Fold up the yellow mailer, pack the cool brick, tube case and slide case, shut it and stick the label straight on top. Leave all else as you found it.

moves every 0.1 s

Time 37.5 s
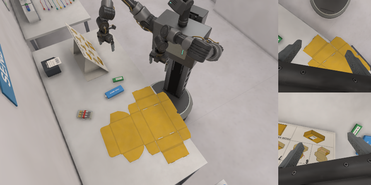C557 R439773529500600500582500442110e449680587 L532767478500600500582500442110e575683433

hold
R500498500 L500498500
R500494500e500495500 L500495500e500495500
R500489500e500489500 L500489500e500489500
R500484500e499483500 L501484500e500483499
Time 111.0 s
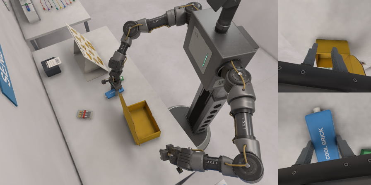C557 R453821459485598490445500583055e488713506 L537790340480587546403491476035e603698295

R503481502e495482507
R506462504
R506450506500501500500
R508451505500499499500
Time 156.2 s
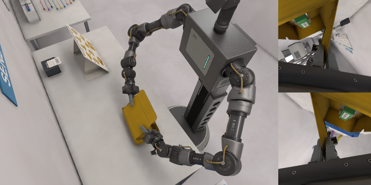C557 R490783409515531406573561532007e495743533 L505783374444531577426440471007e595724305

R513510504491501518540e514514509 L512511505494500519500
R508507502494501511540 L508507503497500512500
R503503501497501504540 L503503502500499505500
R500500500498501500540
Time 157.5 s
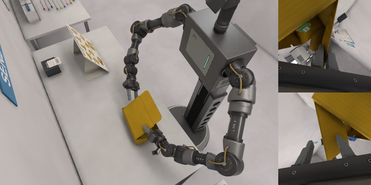C557 R489786422510526404563573526062e499743543 L508786375439527575438426476007e599727306

R494483526510502485500
R502473513515503477500
R505466505518503473500
R508465502519503472500e476465493
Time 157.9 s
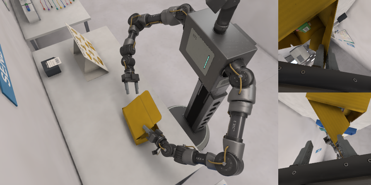C557 R490777427515540409581548534062e495732549 L508786375439526575438426476007e599727306

R510466495520503472500
R514469487521503474500
R519479472519501481500
R522489459516500488500
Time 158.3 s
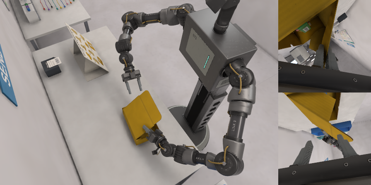C557 R496764420529557423592504538062e485721538 L508786375439527575438426476007e599728306

R524496452514500493500
R524497451513500494500
R523497452513500495500e490486431
R522497455512499495500e494483434
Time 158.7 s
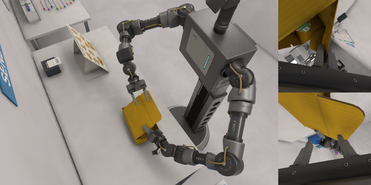C557 R506763401534568435592489538062e479718511 L508786375439526575438426475007e599727306

R514498471
R506500489503500499500 L500500500501500501500
hold
L500500501
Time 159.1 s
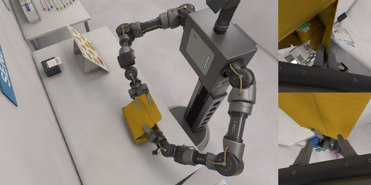C557 R508763396536570438592486537062e478715500 L508786375439526575438426476007e599728306

hold
hold
hold
R501500499
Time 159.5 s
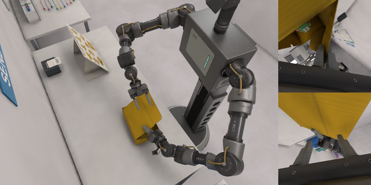C557 R508763395536570438592486537062e478715500 L508786375439526575438426475007e599728306

R501500499
hold
hold
hold
R507505503 L500499500502500501500
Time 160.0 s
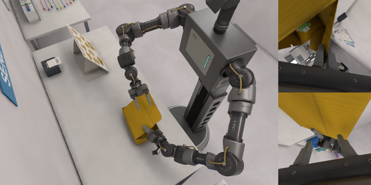C557 R509763395536570438592486537062e478715500 L508786375439526575438426475007e599728306

R513511506500500501500
R516515507499500503500
R514517506498500505500
R512522505497500506500 L499500500502500502500
